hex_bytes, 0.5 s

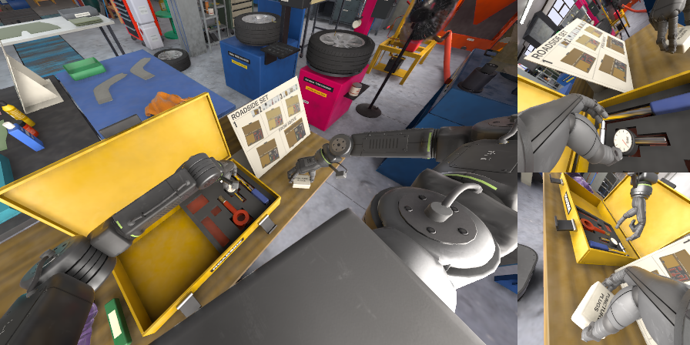R 163 556 370, 0 100 0, -100 0 5, 65, tips 13 0 106, 19 79 107, 5 75 105, -8 35 48, -18 35 43. L -104 516 343, 0 100 0, -23 0 -97, 49, tips 13 -8 105, 20 -70 105, 5 -70 106, -9 -33 55, -18 -33 50. Base. Head -31 54. Camera 1413, 0 81 59, 100 0 0

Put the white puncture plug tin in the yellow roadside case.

79B8216E67FF8068CF61F80080080080080080080080080080080080080080080074B8D47637FD8007F2615800800800800800800800800800800800800800800800800800800800800
